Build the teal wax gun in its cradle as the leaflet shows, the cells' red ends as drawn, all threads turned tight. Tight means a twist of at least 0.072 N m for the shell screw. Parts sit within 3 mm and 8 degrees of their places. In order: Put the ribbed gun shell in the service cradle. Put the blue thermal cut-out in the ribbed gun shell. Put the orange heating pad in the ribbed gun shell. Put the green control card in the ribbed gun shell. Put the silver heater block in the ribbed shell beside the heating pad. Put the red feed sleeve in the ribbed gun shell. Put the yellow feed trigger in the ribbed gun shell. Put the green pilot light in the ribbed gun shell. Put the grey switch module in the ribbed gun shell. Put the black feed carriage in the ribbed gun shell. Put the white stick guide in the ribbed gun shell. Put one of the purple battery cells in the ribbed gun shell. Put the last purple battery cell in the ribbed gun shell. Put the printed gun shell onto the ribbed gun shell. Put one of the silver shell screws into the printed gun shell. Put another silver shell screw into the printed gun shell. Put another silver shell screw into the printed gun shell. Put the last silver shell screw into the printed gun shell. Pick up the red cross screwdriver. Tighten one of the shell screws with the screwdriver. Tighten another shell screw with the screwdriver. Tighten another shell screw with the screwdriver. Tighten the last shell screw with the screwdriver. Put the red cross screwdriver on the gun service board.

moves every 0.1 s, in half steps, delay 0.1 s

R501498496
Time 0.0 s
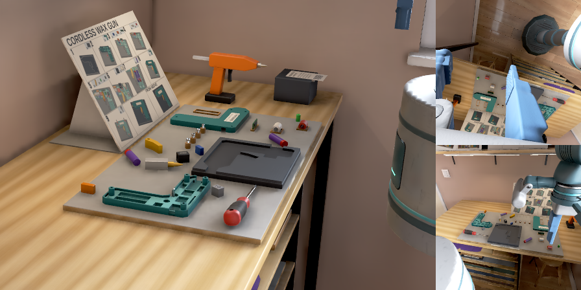C520 R609576676500600499475499403090e615446606

B500496500
B499486500
B499477500
B499478500
hold
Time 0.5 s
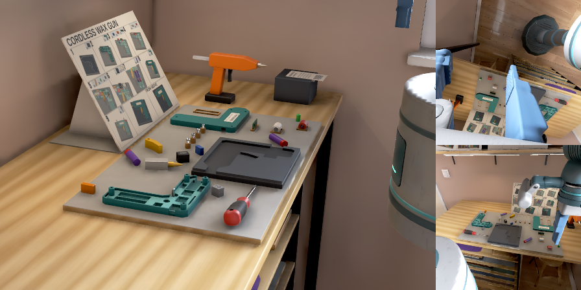C520 R611576683500600499475499403090e617447613

hold
hold
hold
hold
R505500505
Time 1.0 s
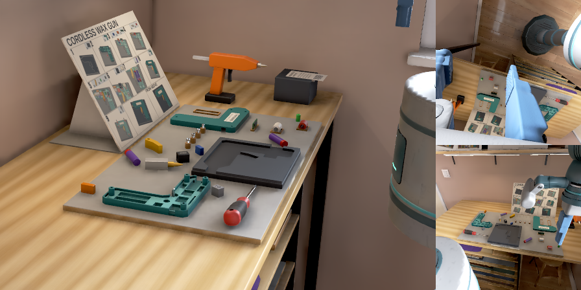C520 R611576683500600499475499403090e617446613

hold
hold
hold
hold
hold
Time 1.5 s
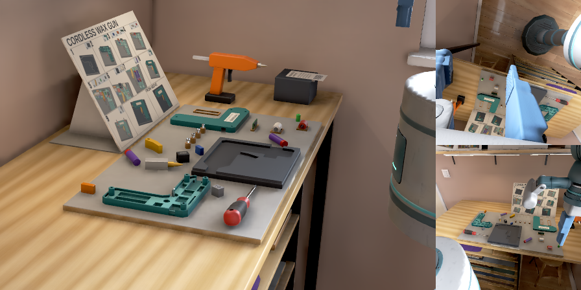C520 R611576683500600499475499403090e617446613

hold
hold
R501496496e501506498
Re502510494
Re500512492
Re500514492
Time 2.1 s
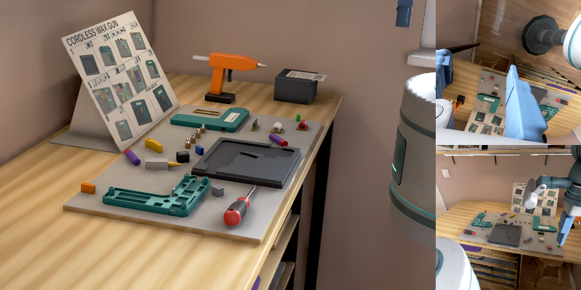C520 R611576683500600499475499403090e617448612

Re501516490
Re501518488
R503496497e501520488
Re502522486
Re502526484
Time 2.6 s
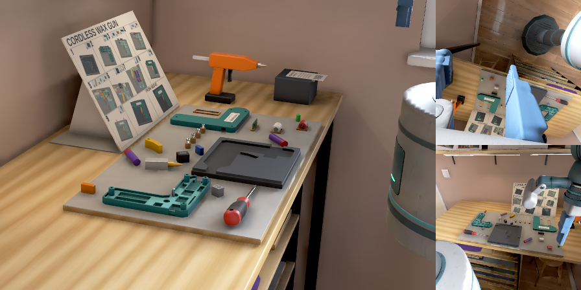C520 R611576683500600499475499403090e618452608

Re500528484
Re501530482
R501496496e501532482
Re501534482
Re501536482
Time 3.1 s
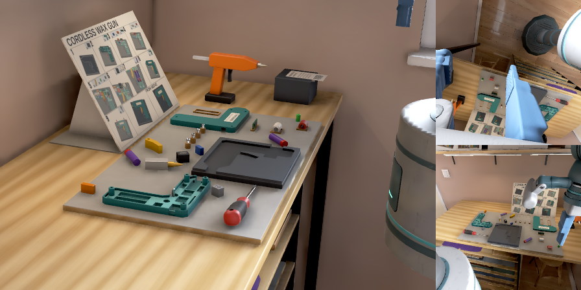C520 R611576683500600499475499403090e618460603

Re501538482
Re501540482
Re501540482
Re503540482
Re502540484
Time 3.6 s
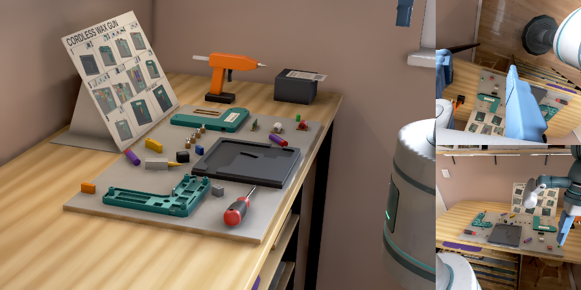C520 R611576683500600499475499403090e619469598

R501498496e502540484
Re502540486
Re501540488
Re501540488
R503496497e501540488
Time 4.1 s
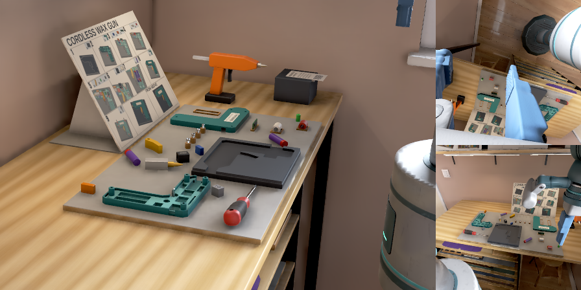C520 R611576683500600499475499403090e619479594

Re501542490
Re501542490
Re500542492
R501498496e500542492
Re500542494
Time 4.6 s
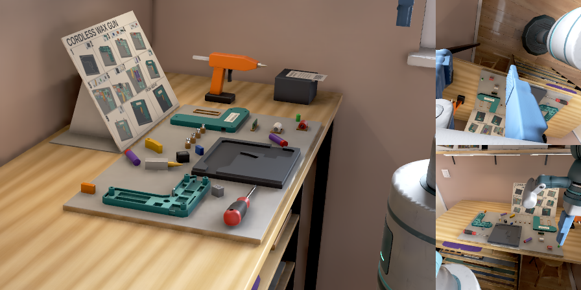C520 R611575683501600499475499403090e619490591

Re501542496
Re501542496
Re501544498
Re501544498
Re501544498
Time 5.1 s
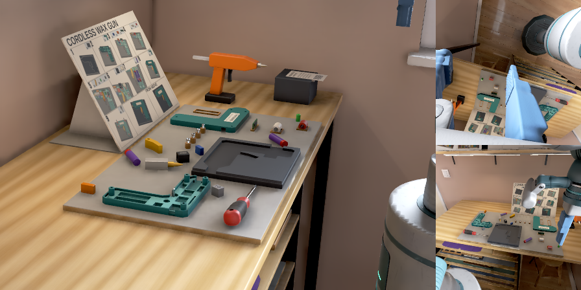C520 R611576683501600499475499403090e620501589

Re500542500
Re500536500
R501500496e500530500
Re499524502
Re499522502
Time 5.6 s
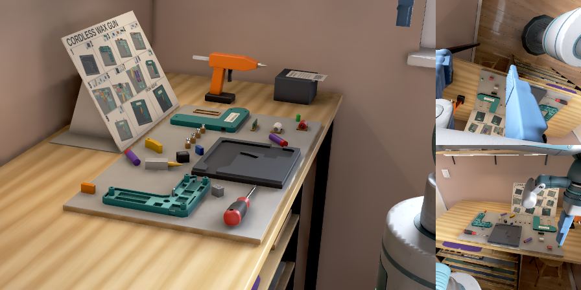C520 R611576683501600499474499403090e620509589

Re499518502
Re499516502
hold
Re499510502
hold
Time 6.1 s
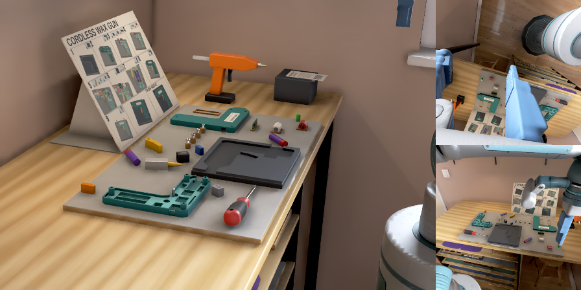C520 R611576683501600499474499403090e620512589

hold
hold
hold
R482504483500486500471
R459512468502472501500
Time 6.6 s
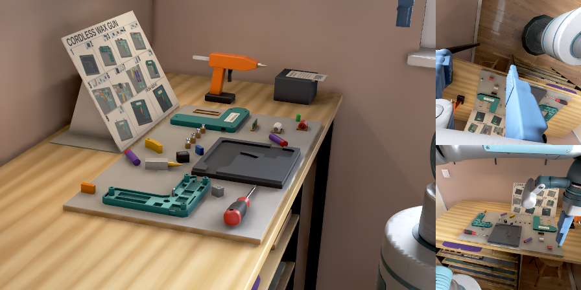C520 R610576682501600499477499403090e619513588

R433520448502456501500
R416526437502446501500
R401530429502438499500
R394532425502432499500
R391536422502430501500
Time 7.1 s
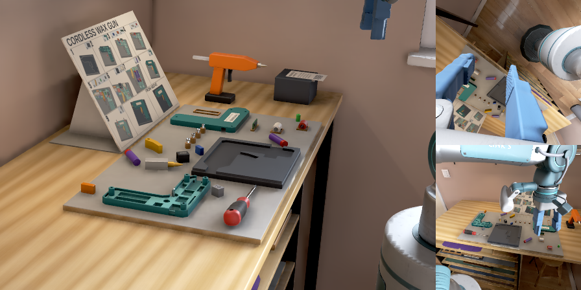C520 R588583667502600502525501403061e619511577

R391536420500428500500
R390536420500428500500
R390538420501428498500
R389540421500430500500
R391540422500430500500
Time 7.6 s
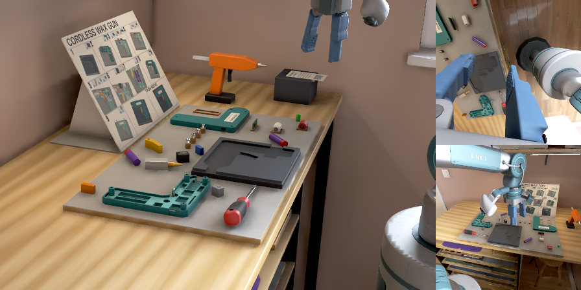C520 R560593648502600504577500436061e618511573

R391540422501430498500
R391540422501430498500
R389542421501430498500
R391544422501430498500
R391544422501430498500
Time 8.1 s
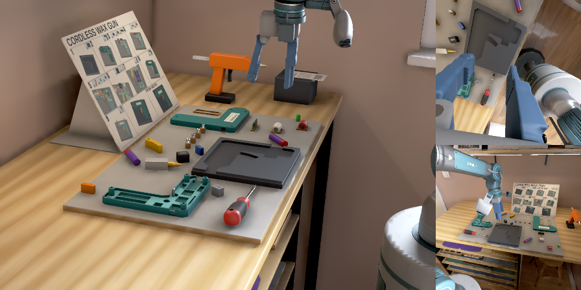C520 R533604628503600506600497493061e609512577

R390544424499430498500
R390548424499432498500
R390550426501432496500
R392552424501432496500
R392552424499432496500
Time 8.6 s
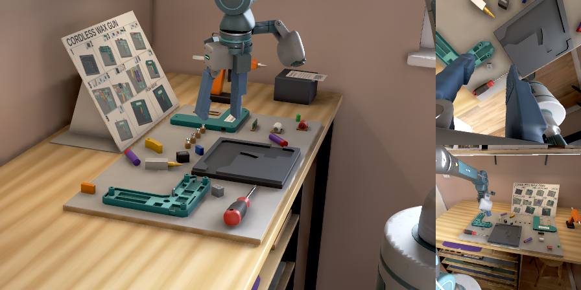C520 R505617610504600509586492551061e588517579

R394556427499432496500
R396558427499434496500
R403560431499438496500
R411562438501444498500
R427560451501454498500
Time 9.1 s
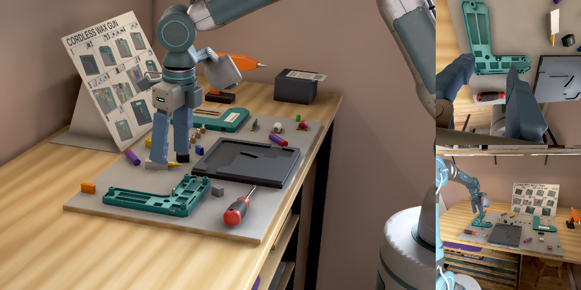C520 R478634590504599511541489590061e564529576

R444556464500464500500
R464548480498478499500
R484538491499490502500
R497522497499496502500
hold
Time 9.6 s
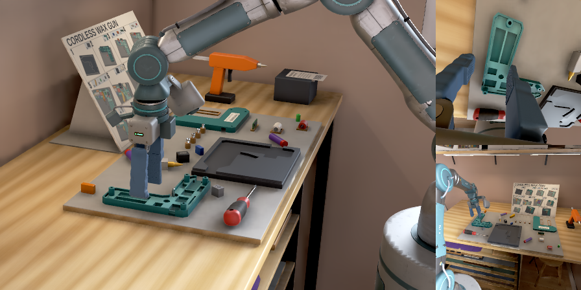C520 R471643586503599511528489595061e555536574

hold
R501498502
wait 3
R504496501
hold
hold
R502496501
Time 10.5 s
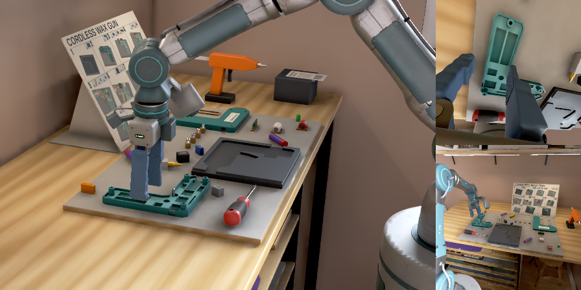C520 R471643586503599511528489595061e555536574

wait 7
R503514511501502498500
R503528519
R502532517
R502522507
R502516499
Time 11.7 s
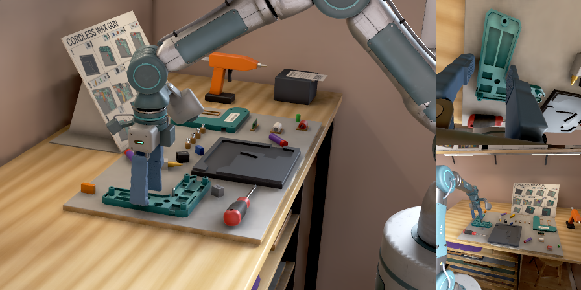C520 R471648589504599511529488595061e553538575

R502510499
R500504500
hold
hold
R502496501500500500460
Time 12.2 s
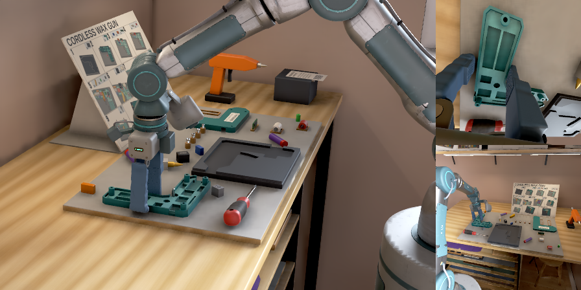C520 R471651589504599511529488595061e552539575

R502496501500500500460
R502498501500500500460
hold
R504498501500500500490
R504498501500500500490
R504498501500500500490
R502498501
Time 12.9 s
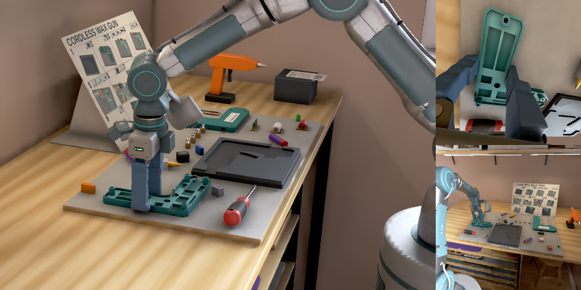C520 R471651589504599511529488595055e552539575

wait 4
R502490501
R502480499
R502466499
R505458504500504500500
R519450520499526504500
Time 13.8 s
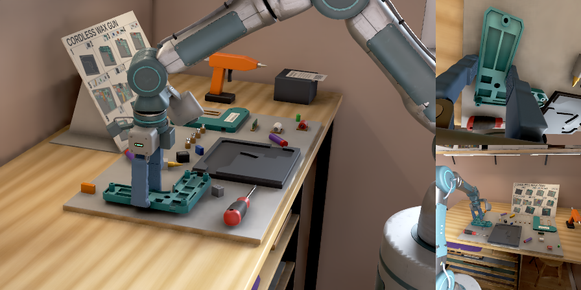C520 R471646589504599511529488595055e554537575

R535446537498552506500
R548456551496572507500
R550470558496580507500
R552486560496584507500
R554490559496584507500
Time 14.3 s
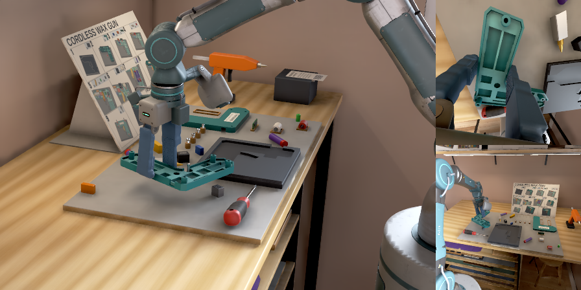C520 R481637599503600507574493567055e565529580

R554494559496584505500
R554496559495584505500
R552498558495586503500
R554498559495586503500
R552496558496584501500
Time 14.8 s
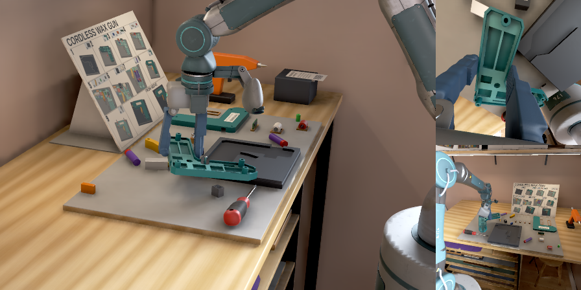C520 R494636614501600502600499498055e573525587

R554496559494584500500
R552498558494584500500
R552498558494584500500
R553498556494584498500
R553496556494584498500
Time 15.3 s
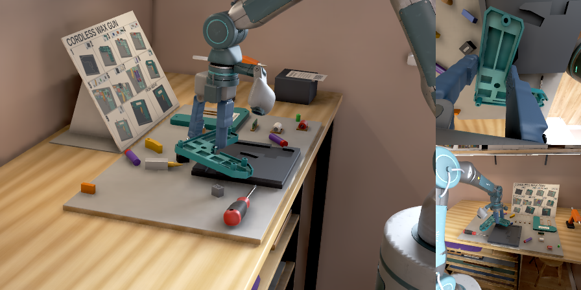C520 R507636629499600496572498431055e580523593

R553496556494584498500
R553498556492584498500
R553502556493582496500
R550506553493578494500
R543512545493568494500
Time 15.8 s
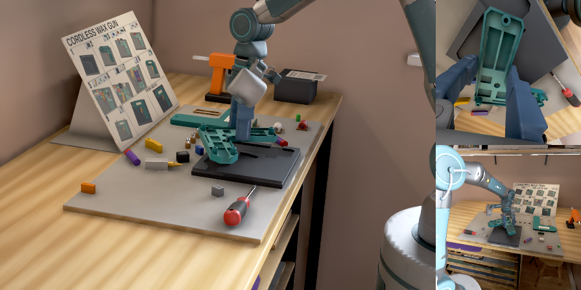C520 R520637644497600491506491401055e586522599

R534516536495554496500
R521524522499534498500
R510528509501516498500
R504520499
hold
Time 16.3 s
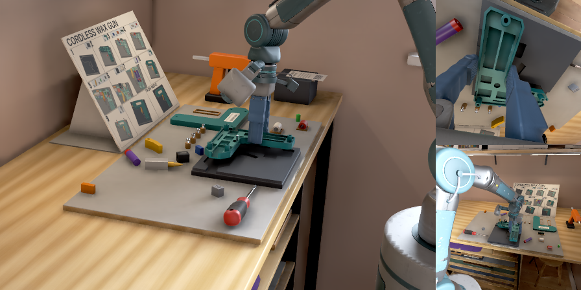C520 R526643651497599489471489405055e585524604

hold
hold
R501498498
hold
hold
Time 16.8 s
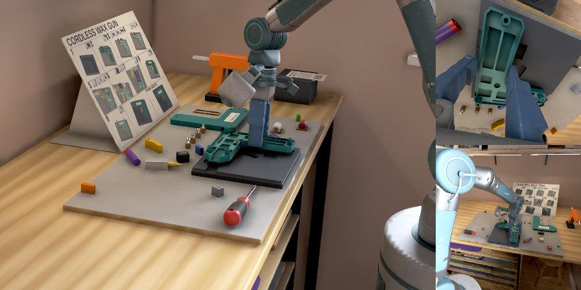C520 R526644651497599489472489405055e585524604

R499498496
hold
hold
R503496497
hold
hold
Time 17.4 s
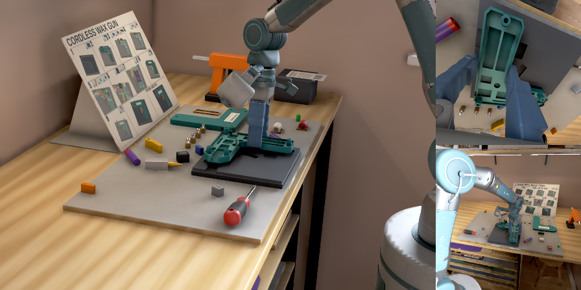C520 R526644650497599489472489405055e585524604

hold
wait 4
R502502494
R502508492500502500500
R502508494
R501504496
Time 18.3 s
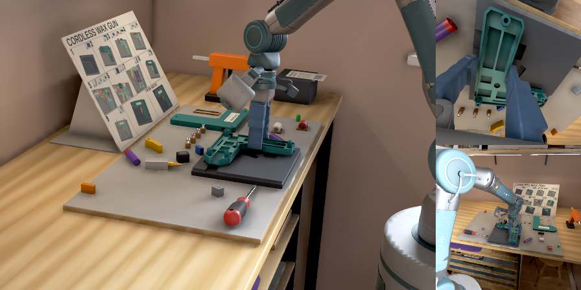C520 R526645650497599489471489405055e584525604

R501502498
R501504498
R501504498
hold
hold
